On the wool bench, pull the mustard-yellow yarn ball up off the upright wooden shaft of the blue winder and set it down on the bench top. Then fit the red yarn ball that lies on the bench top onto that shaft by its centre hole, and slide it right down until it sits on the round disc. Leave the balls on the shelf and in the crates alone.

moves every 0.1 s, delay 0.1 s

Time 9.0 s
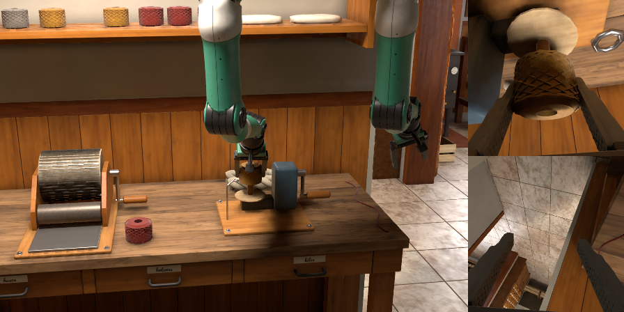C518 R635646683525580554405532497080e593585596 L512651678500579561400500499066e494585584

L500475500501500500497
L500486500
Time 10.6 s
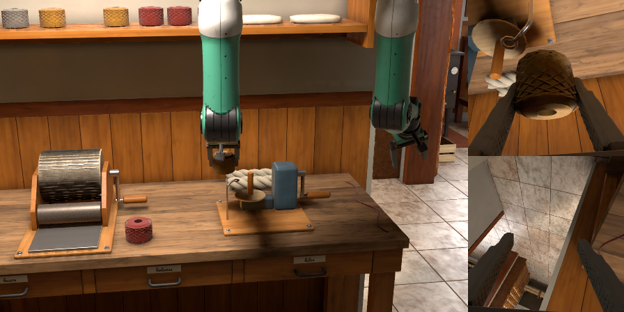C518 R635646683525580554405532497080e593585596 L488644664500578562400500499062e494584567

L455546469
L462554473
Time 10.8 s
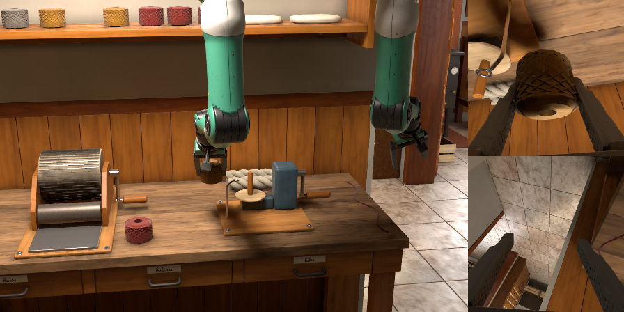C518 R635646683525580554405532497080e593585596 L480651659500579562400501499062e498583566

L472559479499498501500
L480559485
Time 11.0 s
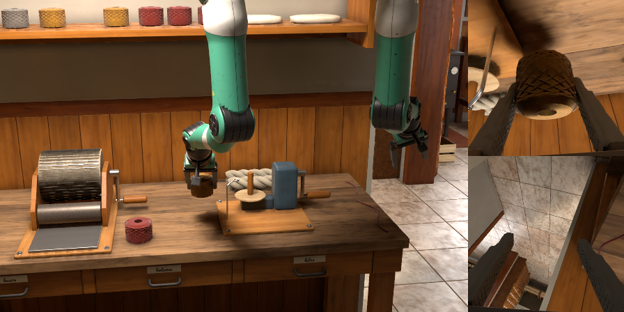C518 R635646683525580554405532497080e593585596 L474661655500579562400501499062e499584568

L489551491
L494541495
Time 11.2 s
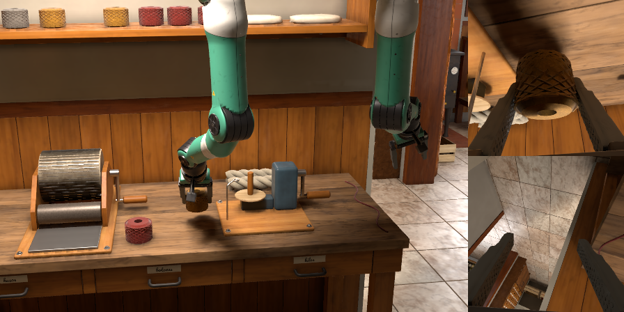C518 R635646683525580554405532497080e593585596 L472670653499579562400501498062e497585573

L497530497
L499522499499500501518
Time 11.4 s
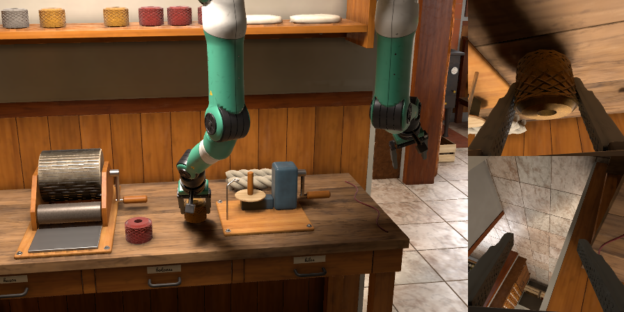C518 R635646683525580554405532497080e593585596 L472676652499579562400500497062e495585577

L499513499
L500506499500500500500
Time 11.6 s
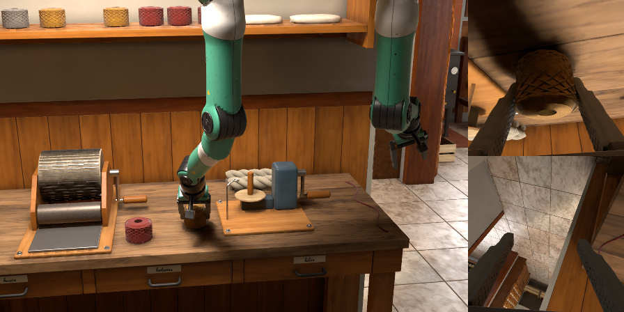C518 R635646683525580554405532497080e593585596 L471679652498579561400500497067e494585579

L500502499
hold
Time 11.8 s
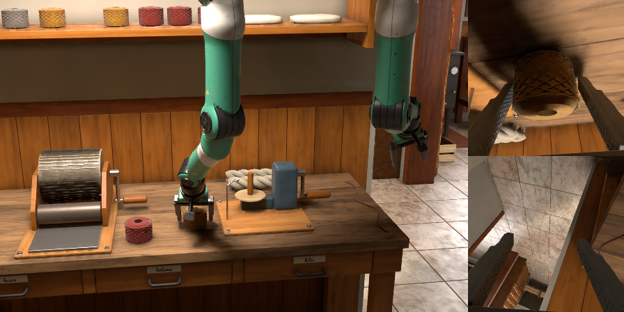C518 R635646683525580554405532497080e593585596 L471679652498579561400500497080e493585579

hold
hold
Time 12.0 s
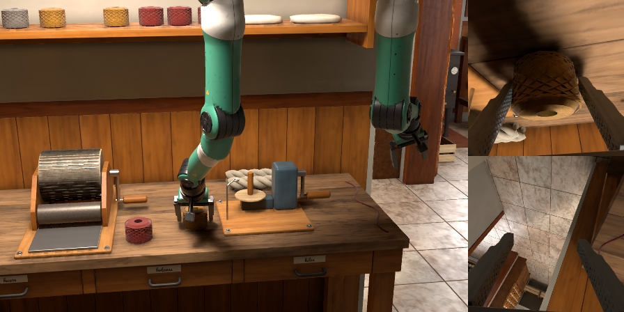C518 R635646683525580554405532497080e593585596 L471679652498579561400500497080e493585579

hold
L500491493
L500480485
L501470476
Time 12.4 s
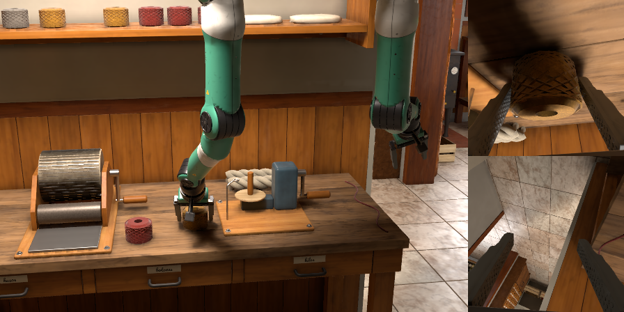C518 R635646683525580554405532497080e593585596 L471678651499579561400500498080e496585576

L500467473
L494472475500499500500
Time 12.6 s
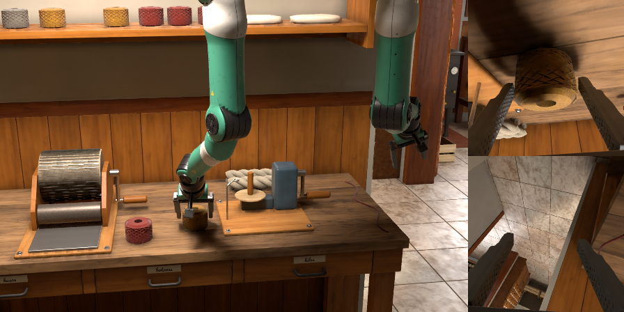C518 R635646683525580554405532497080e593585596 L472673647499579561400500498080e501584570

L487480477500496500500
L480488480500490500500
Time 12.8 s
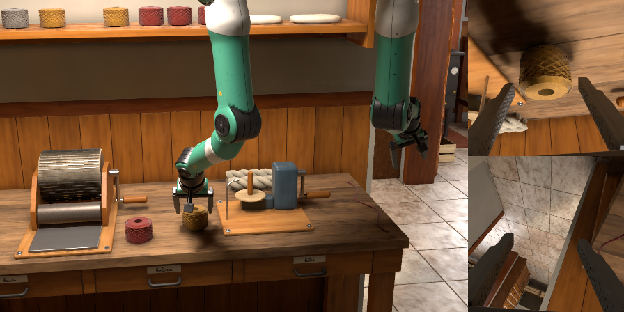C518 R635646683525580554405532497080e593585596 L471668643498579561400500497080e505583567

L475494480500484500500
L473497481500479500500
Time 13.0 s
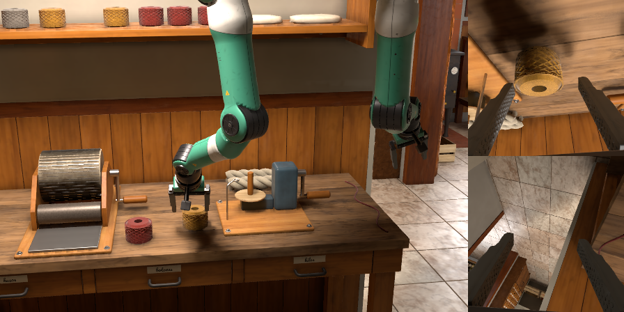C518 R635646683525580554405532497080e593585596 L467666639495579561400500491080e508582567

L472498482500477501500
L473498482500475500500
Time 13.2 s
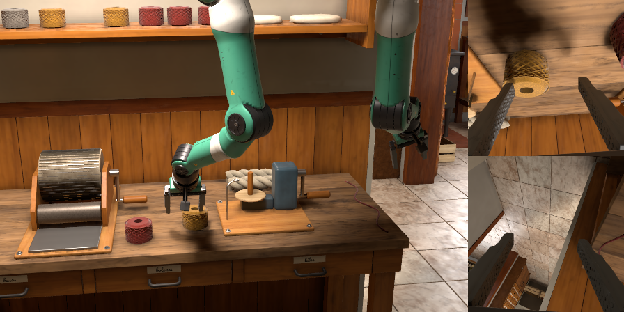C518 R635646683525580554405532497080e593585596 L463666636487579560402500479080e509582567

L474499483500475501500
L474499483500475500500
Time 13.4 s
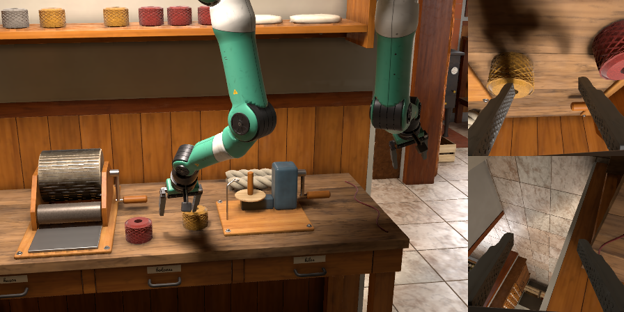C518 R635646683525580554405532497080e593585596 L458665633479579557406500465080e511582566

L475499483500475500500
L474498482500475500500
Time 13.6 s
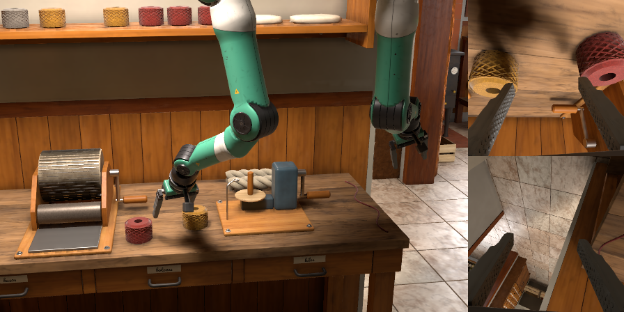C518 R635646683525580554405532497080e593585596 L454665630471579554412500452080e511581566

L474498482500475501500
L475498481500477501500
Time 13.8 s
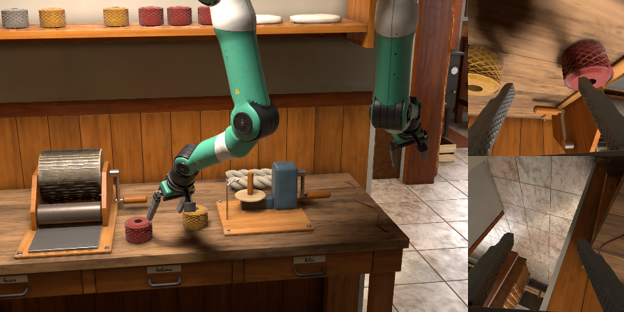C518 R635646683525580554405532497080e593585596 L450665627463579549420500440080e511581565

L476498482500479500500
L479497484500483500500
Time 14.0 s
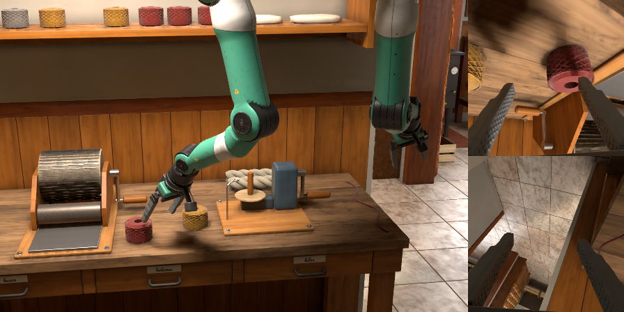C518 R635646683525580554405532497080e593585596 L446665624457579544429500430080e511581565

L483498487500487500500
L490499491
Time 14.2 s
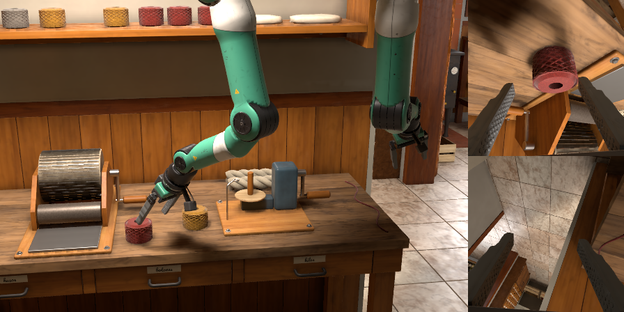C518 R635646683525580554405532497080e593585596 L442664622453579539436500423080e511581566

L495500495
hold
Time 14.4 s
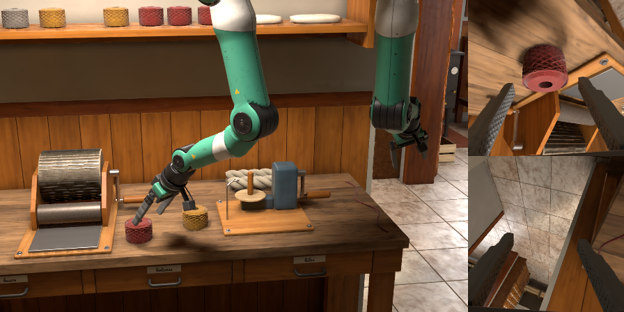C518 R635646683525580554405532497080e593585596 L440664620451579537439500421080e511582566

hold
hold
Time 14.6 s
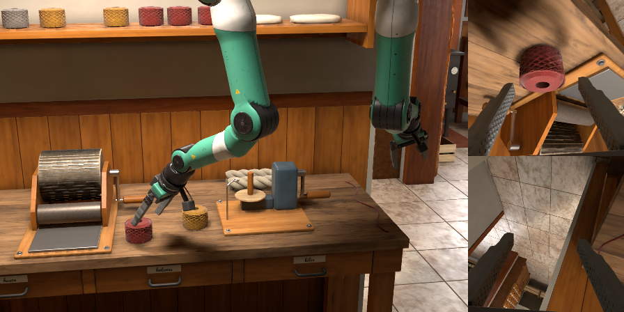C518 R635646683525580554405532497080e593585596 L440664620451579537440500420080e511582566

L496505507
L491511513
L486519518
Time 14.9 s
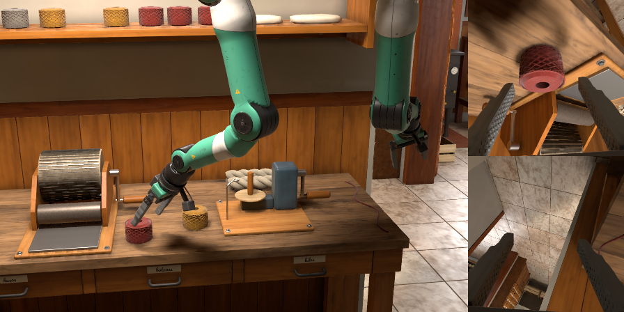C518 R635646683525580554405532497080e593585596 L440665621451579537440500420080e509582567

L483525518
L482528517
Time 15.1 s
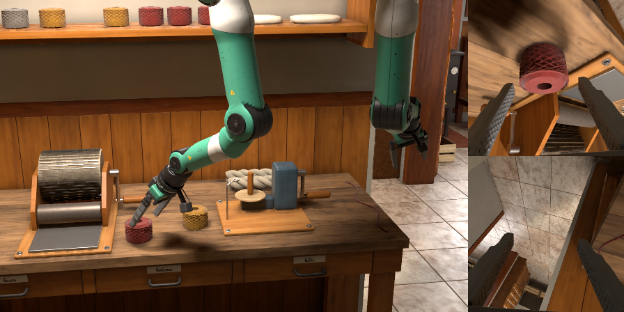C518 R635646683525580554405532497080e593585596 L437668624451579537440500420080e504584571

L482528515500500500497
L485524512500500500496
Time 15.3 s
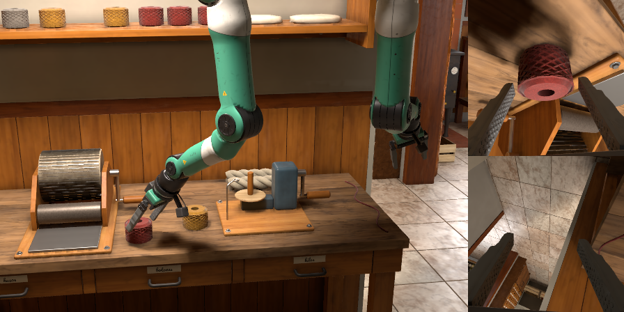C518 R635646683525580554405532497080e593585596 L434673627451579537439500420080e499585575

L489519508
L494511505500499499497
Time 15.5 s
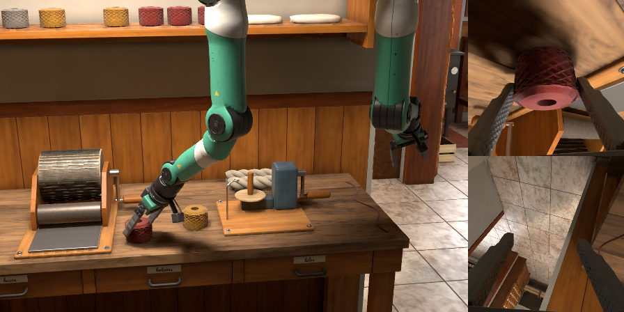C518 R635646683525580554405532497080e593585596 L431677629451579537440500420076e494585579

L497505502
L499501501499500500497
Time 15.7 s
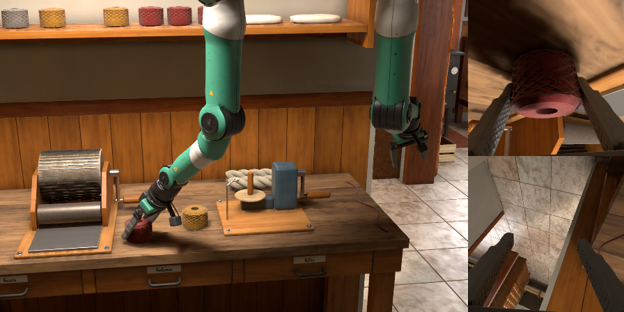C518 R635646683525580554405532497080e593585596 L430679630451579537440500420073e492585581

hold
L500500500500500500497
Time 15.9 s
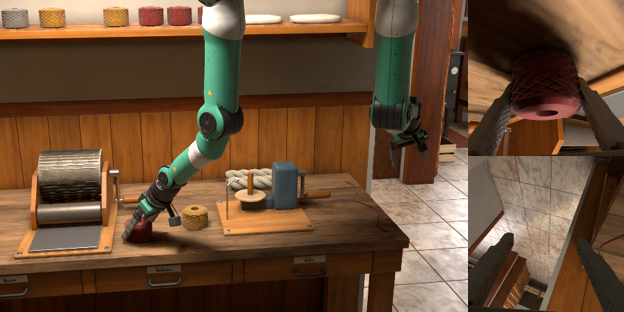C518 R635646683525580554405532497080e593585596 L430679630451579537440500420070e492585581

hold
hold
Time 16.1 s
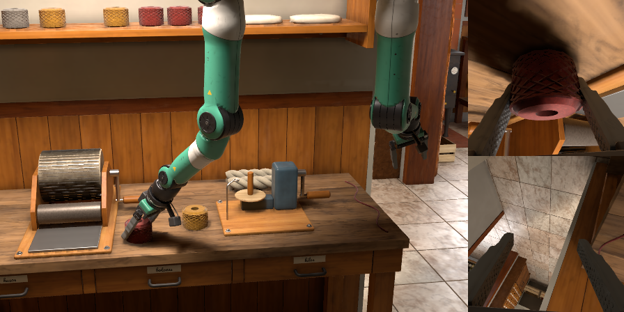C518 R635646683525580554405532497080e593585596 L430679630451579537440500420069e492585581

L500499500
L500490500500500500497
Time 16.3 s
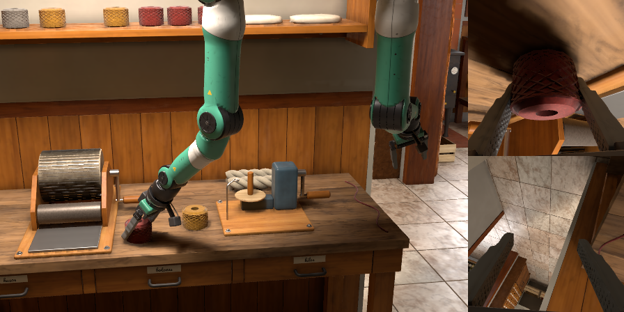C518 R635646683525580554405532497080e593585596 L430679630451579537440500420068e492585581

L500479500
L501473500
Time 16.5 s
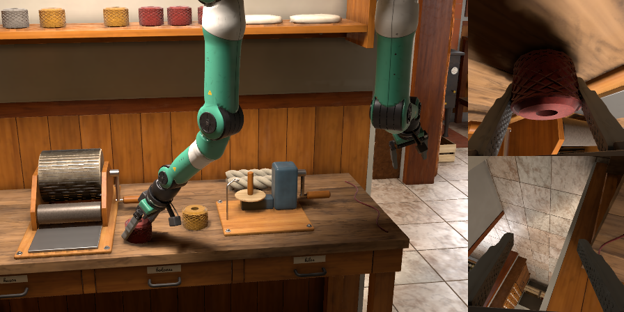C518 R635646683525580554405532497080e593585596 L430678630451579537440500420066e494585579

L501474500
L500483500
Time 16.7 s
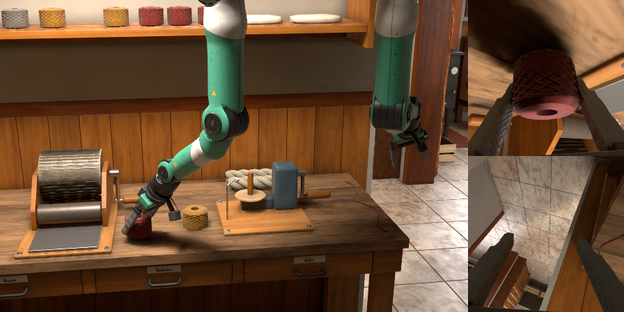C518 R635646683525580554405532497080e593585596 L430673630451579537440500420067e497585576

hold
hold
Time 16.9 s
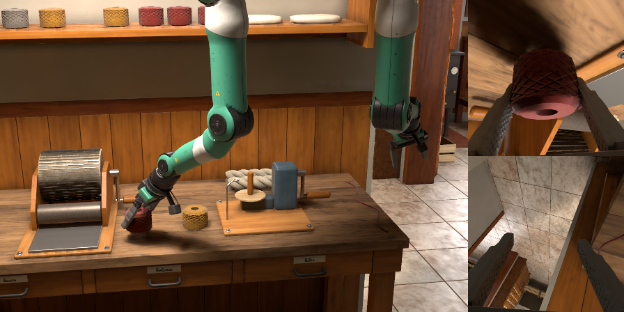C518 R635646683525580554405532497080e593585596 L430670630451579537440500420068e498585575

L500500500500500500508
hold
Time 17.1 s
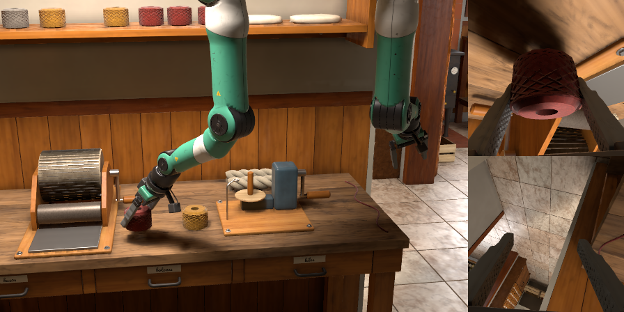C518 R635646683525580554405532497080e593585596 L430670630451579537440500420069e498585575

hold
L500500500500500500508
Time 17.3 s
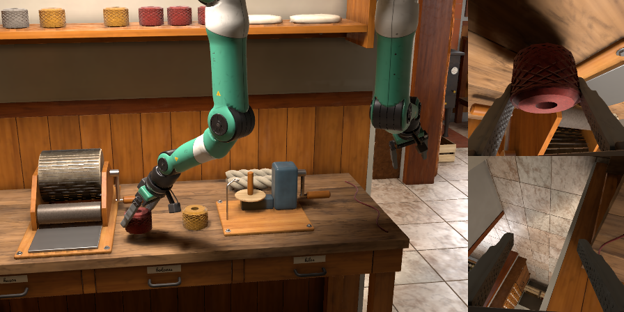C518 R635646683525580554405532497080e593585596 L430670630451579537440500420069e498585575

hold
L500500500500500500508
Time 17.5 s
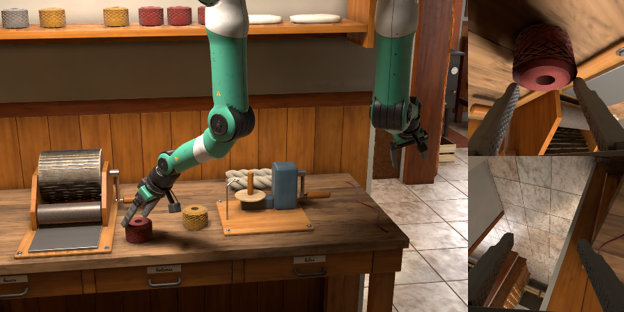C518 R635646683525580554405532497080e593585596 L430670630451579537440500420067e498585575

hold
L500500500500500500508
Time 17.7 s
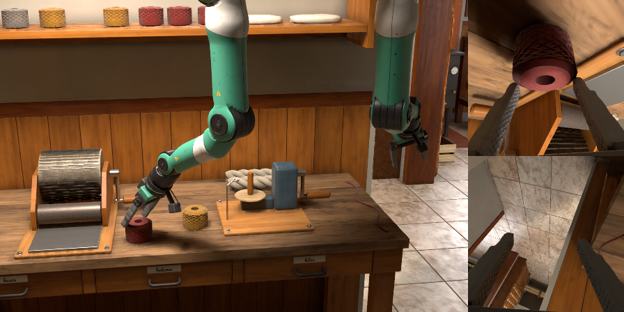C518 R635646683525580554405532497080e593585596 L430670630451579537440500420065e498585575

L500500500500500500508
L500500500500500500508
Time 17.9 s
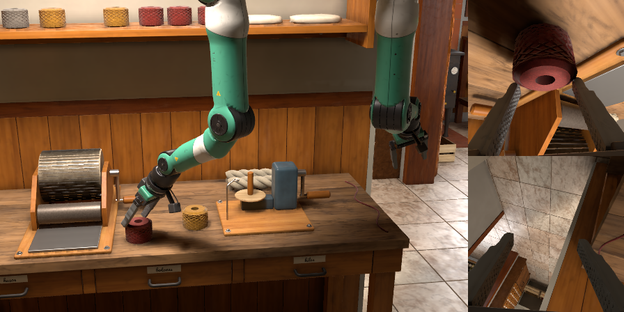C518 R635646683525580554405532497080e593585596 L430670630451579537440500420064e498585575

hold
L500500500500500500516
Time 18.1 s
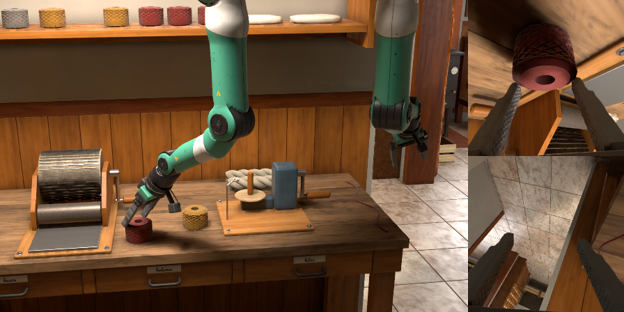C518 R635646683525580554405532497080e593585596 L430670630451579537440500420063e498585575

hold
L500501500
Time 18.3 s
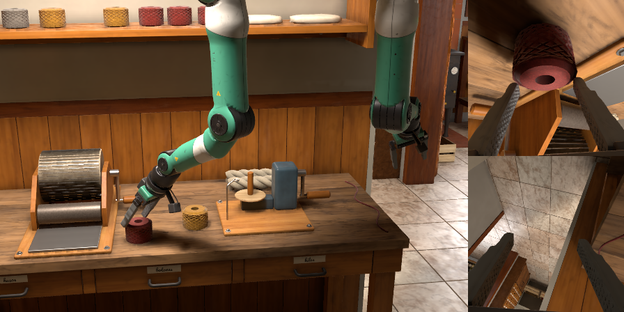C518 R635646683525580554405532497080e593585596 L430670630451579537440500420079e498585575

L500510500
L500520500
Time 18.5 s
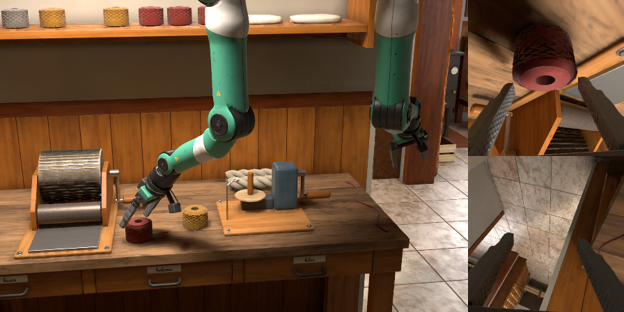C518 R635646683525580554405532497080e593585596 L430670630451579537440500420079e498585576

L500526500
L501525500
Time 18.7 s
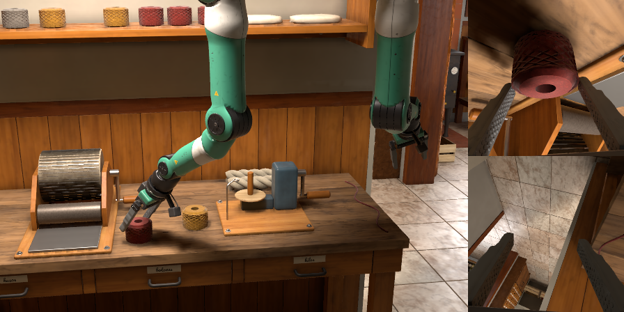C518 R635646683525580554405532497080e593585596 L430675630451579537440500420079e495585578

L501517500
hold
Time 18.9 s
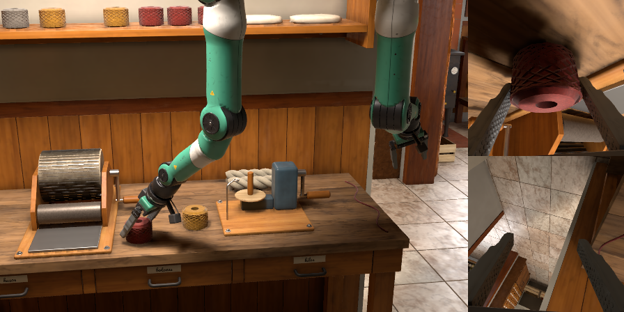C518 R635646683525580554405532497080e593585596 L430679630451579537440500420079e493585580

L500503500
L500501500500500500497
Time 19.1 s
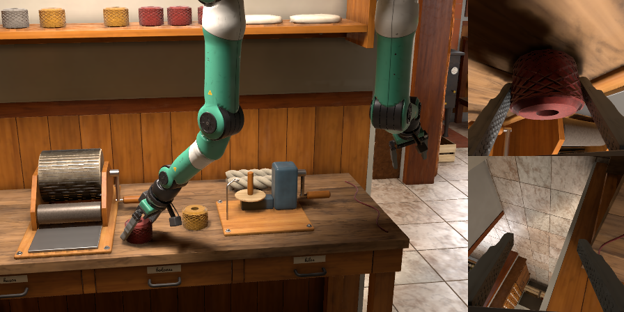C518 R635646683525580554405532497080e593585596 L430679630451579537440500420079e492585580

hold
L500500499500500500497
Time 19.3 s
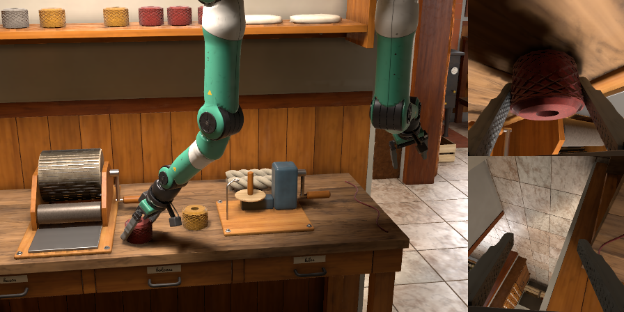C518 R635646683525580554405532497080e593585596 L430679630451579537440500420076e492585581

hold
L500500500500500500497
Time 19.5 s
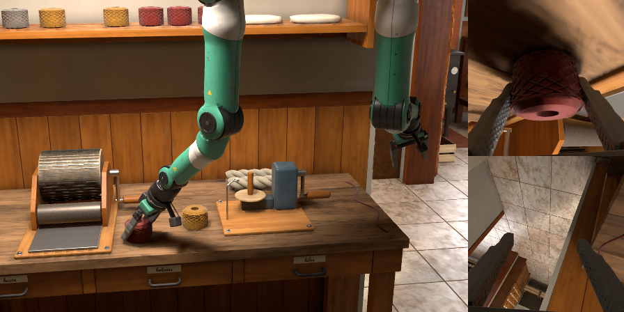C518 R635646683525580554405532497080e593585596 L430679630451579537440500420075e492585581

L500500500
L500500500500500500497
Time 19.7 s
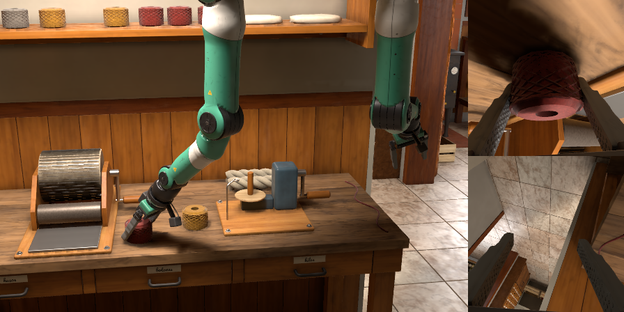C518 R635646683525580554405532497080e593585596 L430679630451579537440500420072e492585581

hold
L500500500500500500497
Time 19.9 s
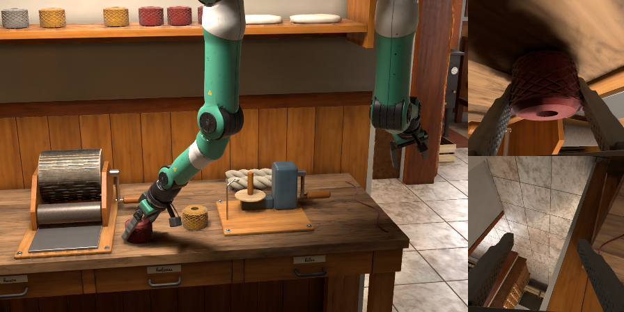C518 R635646683525580554405532497080e593585596 L430679630451579537440500420069e492585581

hold
L500499500
L500490500
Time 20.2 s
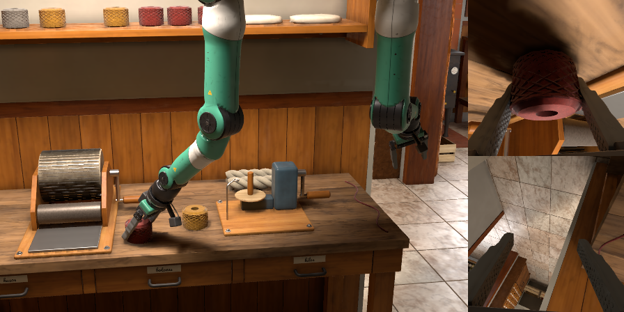C518 R635646683525580554405532497080e593585596 L430679630451579537440500420067e492585580

L500480500499500500497
L500474500
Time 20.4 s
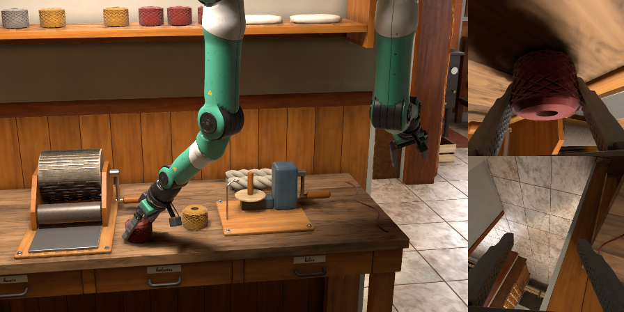C518 R635646683525580554405532497080e593585596 L430678630451579537440500420066e494585579

L500474500
L500482500
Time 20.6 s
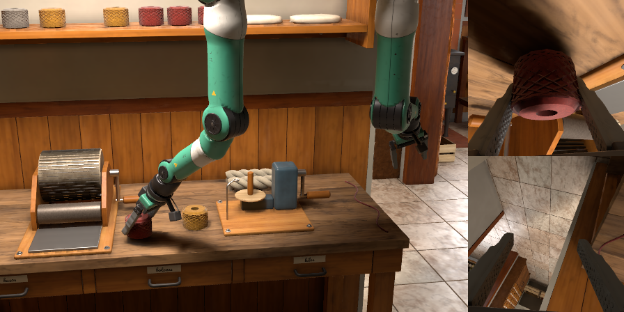C518 R635646683525580554405532497080e593585596 L430673629451579536440500420065e497585576

L500490500501500500497
L500497500
